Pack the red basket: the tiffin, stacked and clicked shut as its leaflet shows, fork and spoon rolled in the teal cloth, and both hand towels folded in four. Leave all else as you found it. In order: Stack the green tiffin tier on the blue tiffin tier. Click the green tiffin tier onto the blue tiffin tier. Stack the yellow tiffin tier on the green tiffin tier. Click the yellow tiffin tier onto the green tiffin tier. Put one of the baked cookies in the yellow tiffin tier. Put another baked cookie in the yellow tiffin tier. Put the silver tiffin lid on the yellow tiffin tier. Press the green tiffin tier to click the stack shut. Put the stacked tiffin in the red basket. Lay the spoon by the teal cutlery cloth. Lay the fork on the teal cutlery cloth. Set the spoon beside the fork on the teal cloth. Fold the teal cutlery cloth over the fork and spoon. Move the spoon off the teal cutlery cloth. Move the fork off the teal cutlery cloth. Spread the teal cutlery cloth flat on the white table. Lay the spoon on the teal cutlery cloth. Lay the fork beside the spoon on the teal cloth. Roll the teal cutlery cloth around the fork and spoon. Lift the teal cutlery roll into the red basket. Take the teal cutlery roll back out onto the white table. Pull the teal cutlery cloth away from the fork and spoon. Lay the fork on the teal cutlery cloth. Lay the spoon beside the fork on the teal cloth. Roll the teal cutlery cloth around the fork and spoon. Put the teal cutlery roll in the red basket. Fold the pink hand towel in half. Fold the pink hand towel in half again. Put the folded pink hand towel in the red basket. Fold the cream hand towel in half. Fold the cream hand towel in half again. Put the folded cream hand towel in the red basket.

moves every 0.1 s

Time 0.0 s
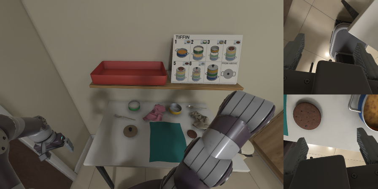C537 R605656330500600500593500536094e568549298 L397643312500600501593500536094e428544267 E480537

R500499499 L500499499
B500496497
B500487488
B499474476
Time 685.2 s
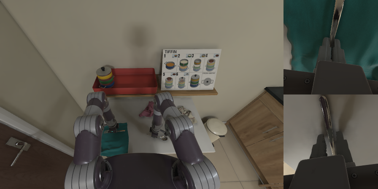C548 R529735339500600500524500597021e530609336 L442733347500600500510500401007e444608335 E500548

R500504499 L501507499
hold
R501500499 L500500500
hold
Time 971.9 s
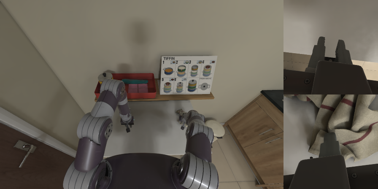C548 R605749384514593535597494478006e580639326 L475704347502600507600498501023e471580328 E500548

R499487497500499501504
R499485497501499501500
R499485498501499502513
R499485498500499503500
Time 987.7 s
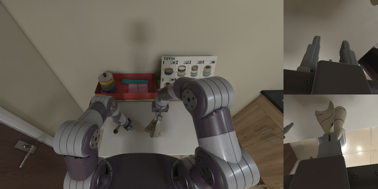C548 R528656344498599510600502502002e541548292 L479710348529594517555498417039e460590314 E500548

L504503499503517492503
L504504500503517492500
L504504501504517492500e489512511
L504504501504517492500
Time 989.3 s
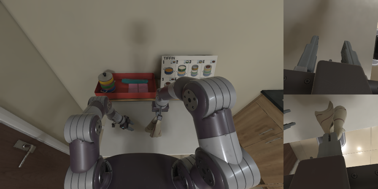C548 R528654344498599510600502502002e541547292 L483714350557582501502500400045e451602324 E500548

hold
hold
L501499499
L502498499
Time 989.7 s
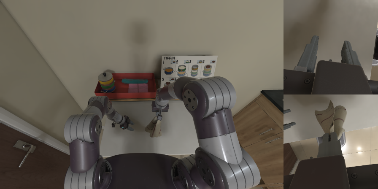C548 R528654344498599510600502502002e541547292 L483714350557582501502500400045e451602324 E500548

hold
L501499499
hold
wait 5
R500499499500497500500 L501499498
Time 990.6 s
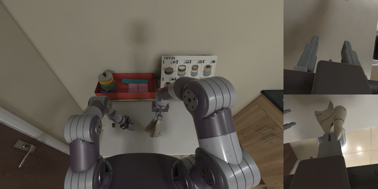C548 R528654344498599510600502502002e541547292 L483713350557582501502500400045e451602324 E500548

R500499499500493500500
R500499499501489499500 L502499497
R501499499501486499500 L502499496
R501499498500484498500 L502499496
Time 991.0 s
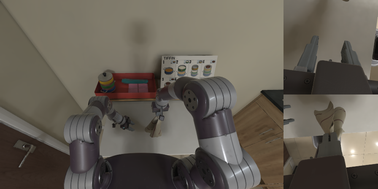C548 R527654344498599511599501513002e541547291 L484713350557582501502500400045e452602324 E500548

R500499498500483498500 L503500496
R500499499501483498500 L503500496
R500499499501484499500 L502499496
R500499499500484499500 L502499496
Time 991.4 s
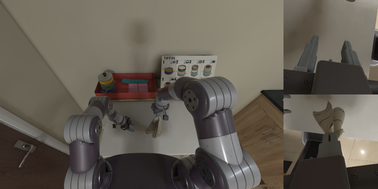C548 R528654344498599511593498537002e542547291 L485714348557582501502500400045e452602323 E500548

R500499499500484498500 L503499496
R500500499500484498500 L503499497
R500500499501483498500 L502499497
R500499499501483498500 L502499496
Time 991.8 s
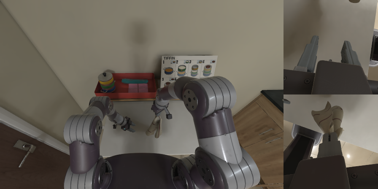C548 R527654344497599510582496558002e541547292 L486714347557582501502500400045e453602323 E500548

R500499498500484498500 L502499496
R501499498500484498500 L502499496
R501499499501483499500 L502500496
R500499499501483499500 L503500496
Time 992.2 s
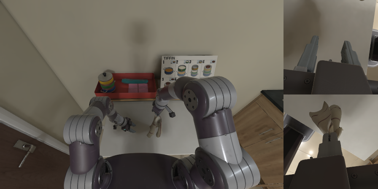C548 R528654344497599511563494577002e542547292 L487714346557582501502500400045e454601322 E500548

R500499499500484498500 L503499497
R500499499500484498500 L503499497
R500499499500483498500 L502499497
R500499499501483498500 L502499496
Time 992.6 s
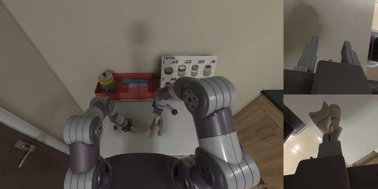C548 R528654344497599510542492590002e541547292 L488714345557582501502500400045e454601322 E500548

R500499499501484499500 L502499496
R500500498500484499500 L502499496
R500500498500484498500 L502499496
R500499499501484498500 L502499496
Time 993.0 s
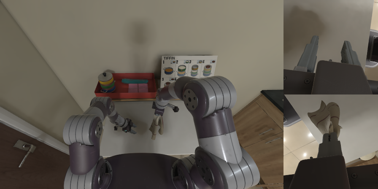C548 R527654344497599510520491598002e541547292 L488713344557582501502500400045e455601322 E500548

R500499499501484498500 L502500497
R500499499500487499500 L502500497
R500499499500490499500 L502499497
hold
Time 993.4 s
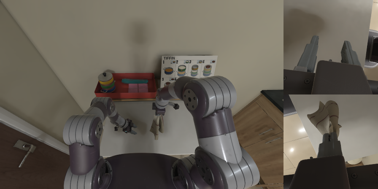C548 R527654344497599510501490599002e541547292 L489714343557582501502500400045e456601321 E500548

hold
hold
hold
R501499499500499500500
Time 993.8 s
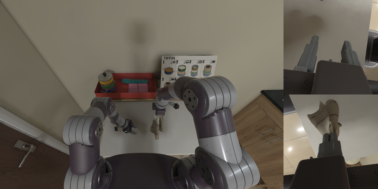C548 R527654344497599510499490599002e541547292 L489714343557582501502500400045e456601321 E500548

R501500498 L499500500
hold
hold
hold
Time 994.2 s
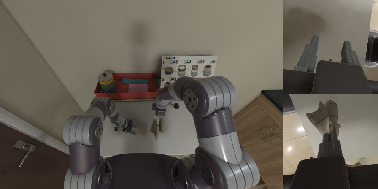C548 R528655344497599510499490599002e541547292 L489714343557582501502500400045e455601321 E500548

hold
hold
hold
hold
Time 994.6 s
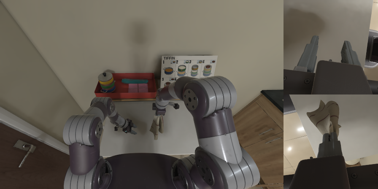C548 R528655344497599510499490599002e541547292 L489714343557582501502500400045e455601321 E500548

hold
hold
hold
hold
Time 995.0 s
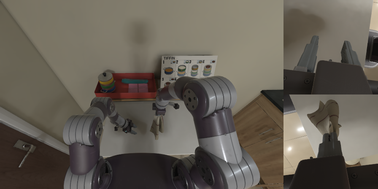C548 R528655344497599510499490599002e542547292 L489714343557582501502500400045e455601321 E500548

hold
hold
hold
hold
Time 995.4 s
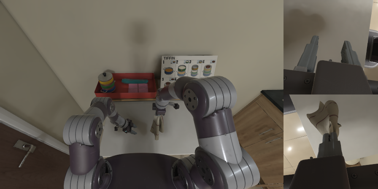C548 R528655344497599510499490599002e541547292 L489714343557582501502500400045e455601321 E500548

hold
hold
hold
hold
hold
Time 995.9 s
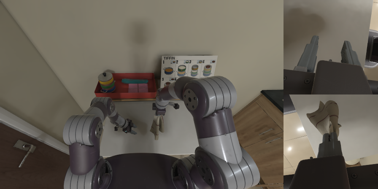C548 R528655344497599510499490599002e541547292 L489714343557582501502500400045e455601321 E500548

hold
hold
hold
hold
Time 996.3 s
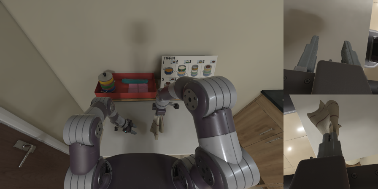C548 R528655344497599510499490599002e541547292 L489714343557582501502500400045e455601321 E500548

hold
hold
L507500500500503499500
L516500501500506498500
L525500503500509497500
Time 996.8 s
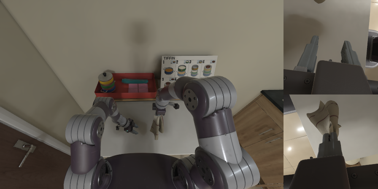C548 R528655344497599510499490599002e542547292 L492714343558581499498500400045e457602322 E500548

L530500504500510497500
L531500502499511497500
L529500500499511496500
L525500499500509497500
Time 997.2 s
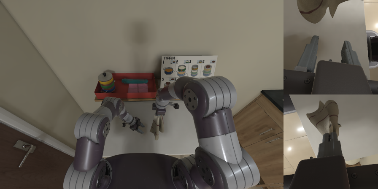C548 R528655344497599510499490599002e541547292 L506715345561578487480499402045e465606325 E500548

R500499499 L522500499500507498500
L521500498500505498500
L520500497500504498500
L518500497500503498500
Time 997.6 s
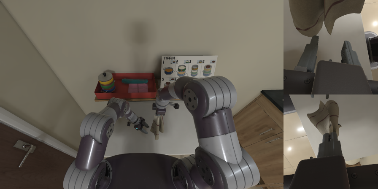C548 R528655344497599510499490599002e541547292 L515715344562577483473500404045e471608325 E500548

L517500496500503499500
L514500494500504499500
L512500493500504499500
L509499495500503499500
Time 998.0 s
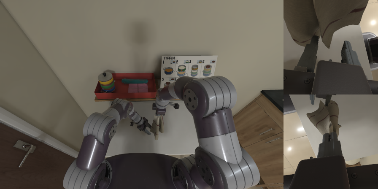C548 R528655344497599510499490599002e541547292 L521715342562576479468500405045e475610325 E500548

L506499496500502499500
L502499497
hold
hold
hold
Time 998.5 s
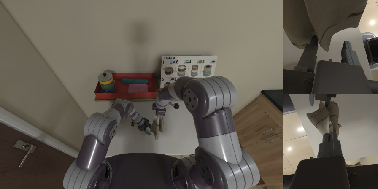C548 R528655344497599510499490599002e541547292 L522715342562576478467500406045e476610325 E500548

hold
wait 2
L503499498500500500490
L506498497500500500460
L505498497500500500460
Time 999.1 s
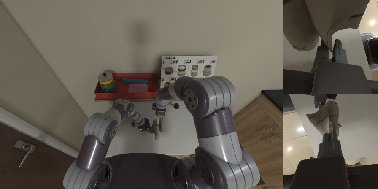C548 R528655344497599510499490599002e541547292 L523715341562576478467500406013e477610325 E500548

L502499498501500500488
hold
L500499499
hold
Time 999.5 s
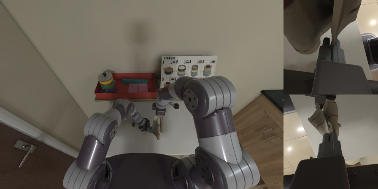C548 R528655344497599510499490599002e541547292 L524715341562576479467501406006e477610324 E500548

hold
hold
hold
hold
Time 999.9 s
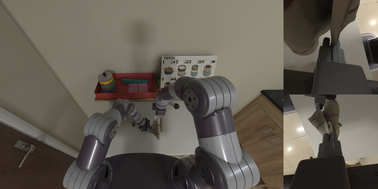C548 R528655344497599510499490599002e541547292 L524715341562576479467501406006e477610324 E500548

hold
hold
hold
hold
hold
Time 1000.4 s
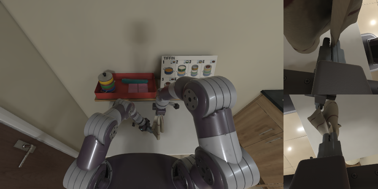C548 R528655344497599510499490599002e541547292 L524715341562576479467501406006e477610324 E500548

hold
hold
hold
hold
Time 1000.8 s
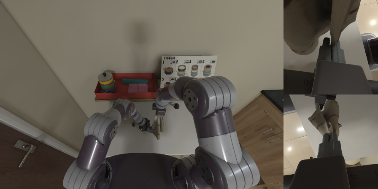C548 R528655344497599510499490599002e541547292 L524715341562576479467501406006e477610324 E500548

hold
hold
hold
hold
